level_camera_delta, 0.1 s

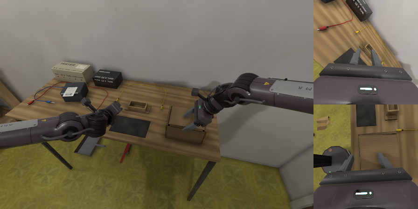R 131 493 394, -54 84 11, 20 -1 98, 74. L -197 478 468, 2 50 87, 78 -55 29, 32. Base. Head 13 44. Camera 616, 0 70 72, 100 0 0

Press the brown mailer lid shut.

R500509498499500500499 L451506516502492486500 B500500500
